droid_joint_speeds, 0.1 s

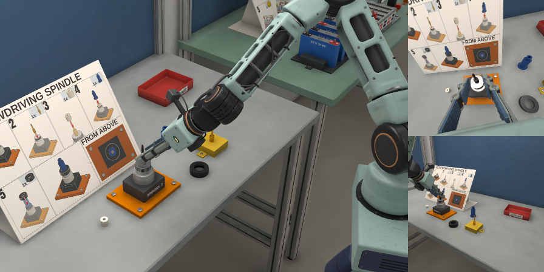R joints 54 48 69 125 -117 48 -76, 606 -39 137, 67 -16 -73, -24 -97 -1, 36. Torso joints 381. Camera 259 983 977, 16 -79 -59, -97 -22 3

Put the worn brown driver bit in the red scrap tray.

[-0.08, 0.09, -0.09, -0.10, -0.06, 0.00, -0.01, 0.74, -0.001]
